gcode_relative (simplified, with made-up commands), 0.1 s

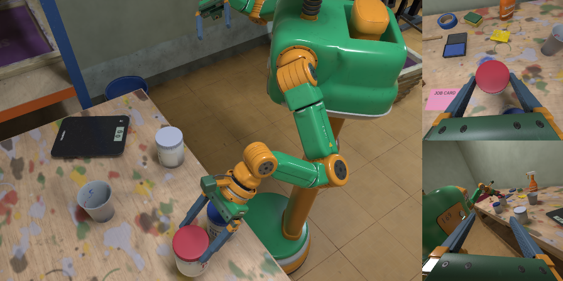R 303 -78 272, -20 97 -14, 89 12 -44, 80. L 246 511 125, 49 45 -75, 67 -75 -2, 75. Camera 160 806 791, 11 -65 -75, -99 -17 0

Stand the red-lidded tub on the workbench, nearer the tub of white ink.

T2 G91 G1 X1.2 Y-0.8 Z0.1 A0.2 B-0.1 C-0.2 S65.0
